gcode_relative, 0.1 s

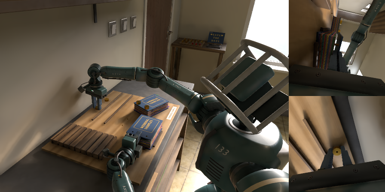R 572 -464 28, 1 -1 -100, 81 -58 1, 24. L 363 -164 68, -42 -91 -3, -3 -2 100, 3. Base. Camera 419 540 625, -9 -88 -47, -100 8 4

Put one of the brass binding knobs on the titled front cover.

T1 G91 G1 X0.0 Y0.0 Z0.0 A0.0 B0.0 C0.0 S15.8
T2 G91 G1 X0.2 Y0.2 Z3.1 A-0.4 B0.1 C0.0 S0.3
